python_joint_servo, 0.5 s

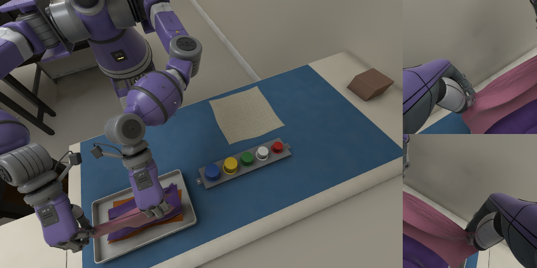R joints 128 33 -113 74 -109 45 -125, 704 -170 161, 8 3 -100, 100 -1 8, 0, tips 10 43 122, 19 53 126, 4 59 124, -13 50 121. L joints 109 10 -77 62 44 -69 55, 705 4 161, 8 0 -100, -100 0 -8, 0, tips 17 -50 121, 21 -63 125, 4 -59 124, -12 -58 122. Torso joints 410. Base. Camera 867 122 674, -53 12 -84, 35 93 -9
right.servo_j([2.242, 0.571, -1.979, 1.283, -1.900, 0.783, -2.176])
right.gripper.move(0.000)
right.move_thumb(0.010, 0.043, 0.122)
right.move_index(0.019, 0.053, 0.126)
right.move_middle(0.004, 0.059, 0.124)
right.move_ring(-0.013, 0.050, 0.121)
left.servo_j([1.896, 0.178, -1.349, 1.079, 0.762, -1.211, 0.954])
left.gripper.move(0.000)
left.move_thumb(0.017, -0.050, 0.121)
left.move_index(0.021, -0.063, 0.125)
left.move_middle(0.004, -0.059, 0.124)
left.move_ring(-0.012, -0.058, 0.122)
torso.move(0.410)
base.move(0.000, 0.000, 0.000)

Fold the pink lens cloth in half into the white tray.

right.servo_j([2.254, 0.599, -1.985, 1.346, -1.933, 0.794, -2.133])
right.move_thumb(0.018, 0.064, 0.113)
right.move_index(0.020, 0.035, 0.118)
right.move_middle(0.004, 0.055, 0.122)
left.servo_j([1.889, 0.204, -1.349, 1.150, 0.750, -1.242, 0.987])
left.move_thumb(0.018, -0.063, 0.114)
left.move_index(0.020, -0.049, 0.120)
left.move_middle(0.004, -0.056, 0.122)
